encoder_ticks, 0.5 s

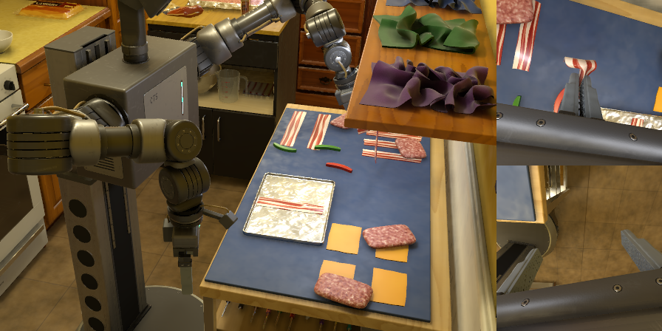R joints 141 57 -135 128 -74 20 -51, 400 -399 113, 0 0 -100, 42 -91 0, 110. L joints 126 33 -115 108 -72 1 -9, 595 266 174, 44 6 -89, 15 -99 1, 4. Torso joints 663. Base. Camera 872 -1229 916, -33 79 -51, 92 39 1
3656,2691,510,3502,1201,2279,1463,110,3482,2428,736,3277,1229,2056,1947,4,663,0,0,2048

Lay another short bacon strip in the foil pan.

3657,2690,510,3502,1201,2281,1464,110,3495,2266,724,3184,1254,2167,2028,6,662,0,0,2048
